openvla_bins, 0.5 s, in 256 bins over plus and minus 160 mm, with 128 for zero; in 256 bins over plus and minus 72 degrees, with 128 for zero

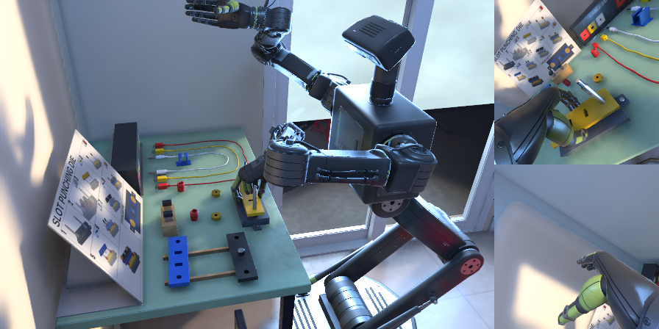R -116 -420 1162, -72 20 -66, -68 -40 62, 96, tips 15 -12 123, 21 106 124, 4 106 125, -13 107 122, -28 104 102. L 11 93 1314, -3 88 47, 98 -8 20, 44, tips 15 -20 124, 23 -79 125, 6 -79 125, -10 -43 56, -22 -42 51. Camera 815, 0 -85 -52

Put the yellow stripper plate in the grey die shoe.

128 128 128 128 128 128 255 128 128 128 128 128 128 128 128 128 128 128 128 128 128 128 128 130 128 128 128 128 130 125 163 140 130 108 131 129 109 133 128 128 128 128 128 128
